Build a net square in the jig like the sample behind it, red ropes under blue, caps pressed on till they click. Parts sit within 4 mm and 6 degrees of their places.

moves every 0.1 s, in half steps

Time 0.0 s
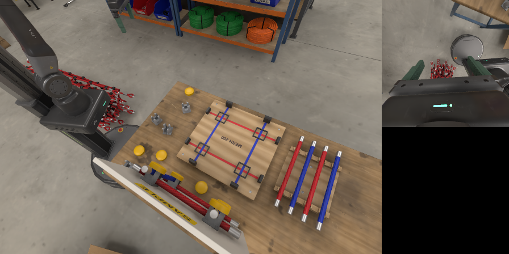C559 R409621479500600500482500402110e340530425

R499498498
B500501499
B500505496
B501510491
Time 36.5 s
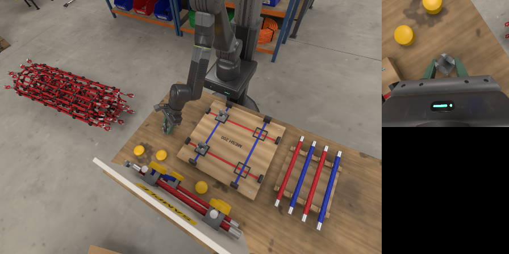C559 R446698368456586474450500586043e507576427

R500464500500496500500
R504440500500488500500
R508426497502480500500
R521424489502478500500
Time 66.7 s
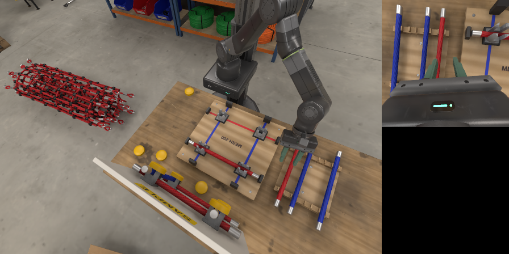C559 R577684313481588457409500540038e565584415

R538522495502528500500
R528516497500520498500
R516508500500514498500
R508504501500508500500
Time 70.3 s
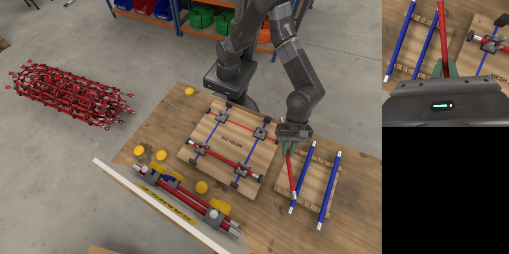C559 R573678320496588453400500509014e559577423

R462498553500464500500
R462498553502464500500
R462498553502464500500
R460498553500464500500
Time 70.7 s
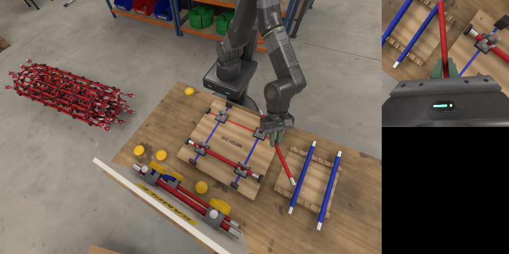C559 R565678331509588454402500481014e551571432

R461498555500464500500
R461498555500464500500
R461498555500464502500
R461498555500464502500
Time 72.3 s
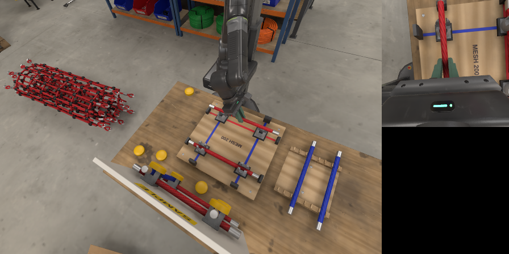C559 R539684367540588475446500416014e533565445

hold
hold
R498502502
R498506502
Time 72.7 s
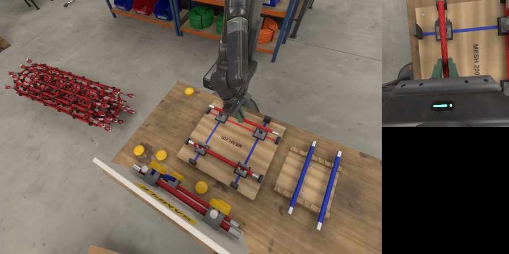C559 R539685367540588475446500416014e533565444

R500512500
R500516500
R500522502
R498526502
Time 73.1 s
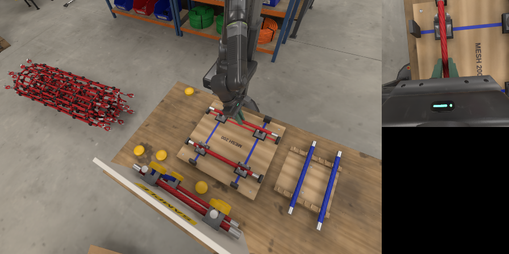C559 R540689367540588475446500416014e533566441

R498526500
R500524502
R500520502
R500514502500500502518
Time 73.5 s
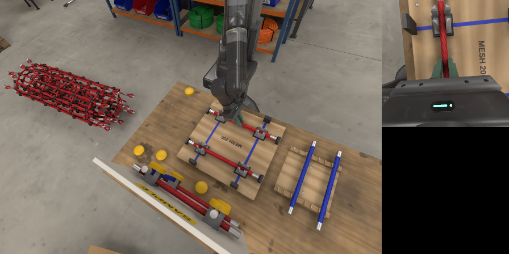C559 R539695366539588475446500416014e533568436

hold
R498500502
hold
hold
hold
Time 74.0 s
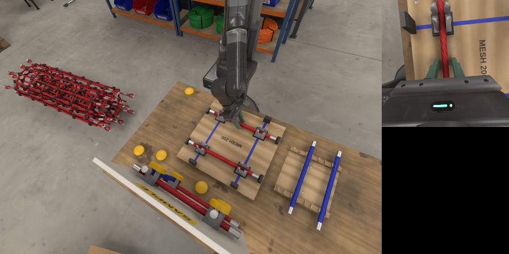C559 R539695367539589475446500416032e533568435

R497482504
R495464507500498498500
R491444507
R491434505500500500500
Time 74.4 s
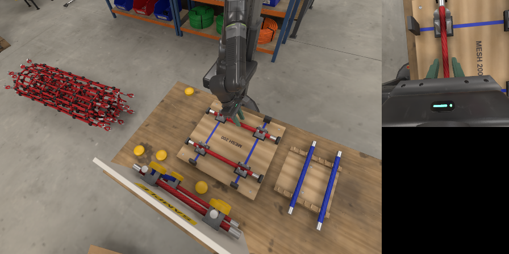C559 R538688367540588475447500415032e533566442

R503440494500506500500
R522454479500512500506
R539474461500520500500
R554488447498530498500
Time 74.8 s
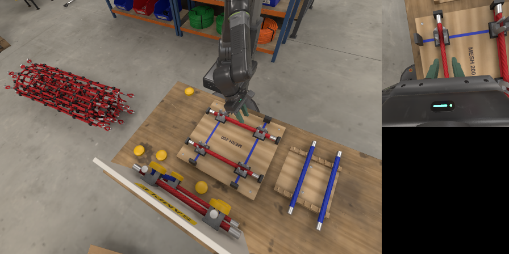C559 R542678363537588472439500421032e535564448

R563498440498536498500
R565498436498538498500
R564498434498538498500
R565498436498538498500
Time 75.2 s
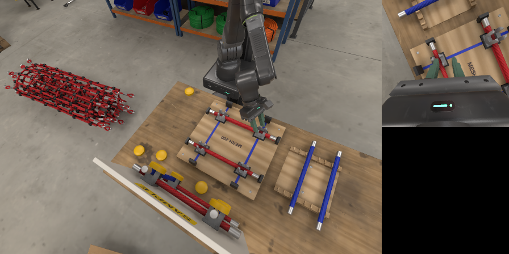C559 R556678348528588462420500441033e541566442

R567498435496538499500
R565498436496538499500
R565498438498538498500
R563498438498540498500
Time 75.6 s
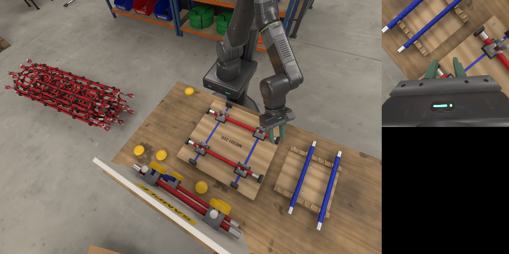C559 R571677334516587454406500466038e551570434

R563500438496540499500
R563498438496538499500
R563498438496538499500
R563498438496540499500
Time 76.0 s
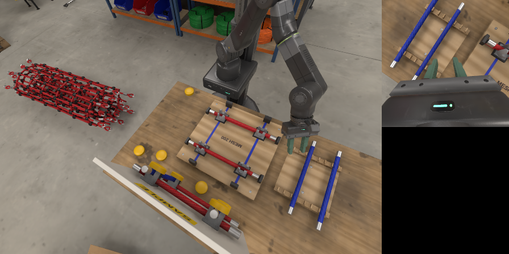C559 R586677319502586449400499495038e562578424

R563500438496540499500
R561504440498538498500
R561512440498538500500
R559518442496538500500
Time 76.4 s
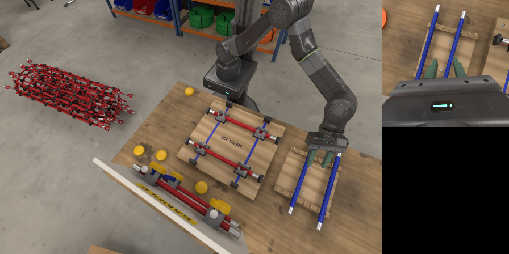C559 R600679305487585450403499525038e575591412

R558526446496536500500
R552530451496534500500
R539528461498526500500
R527522474498518500500
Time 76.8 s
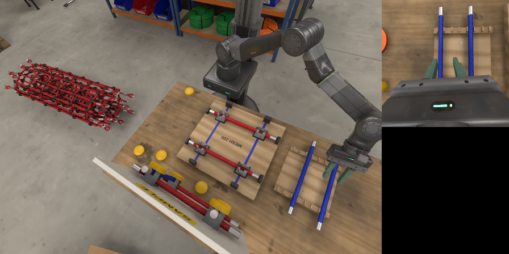C559 R611686294474584453412499548038e588610401

R516512486498512500500
R509506493498506500500
hold
R500498500500500498500
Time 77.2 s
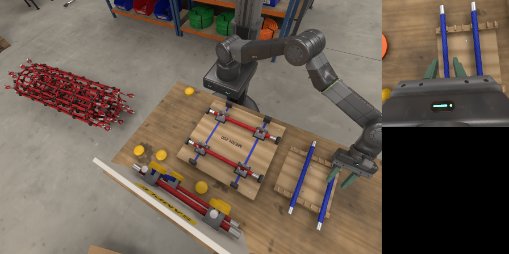C559 R614688292471584454416500553038e591617398

hold
R498498502500500500500
R498500502
R498510500
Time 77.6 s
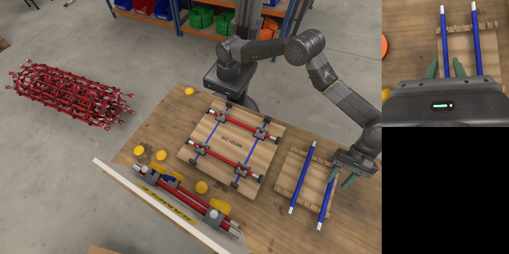C559 R614688292471584454416500554038e590617398

R496520497
R493530493
R493536491
R493532493
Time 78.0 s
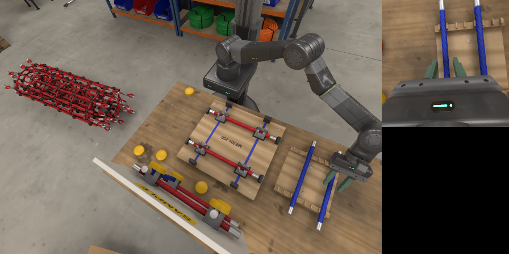C559 R613694290471584454416500554038e591620396

R496520497
R498508500
hold
hold
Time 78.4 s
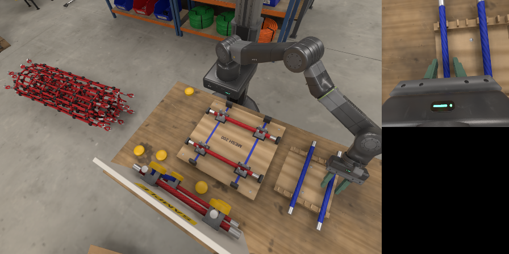C559 R612698289471584454416500554038e591622395

R498498502500500500462
hold
R498500502
hold
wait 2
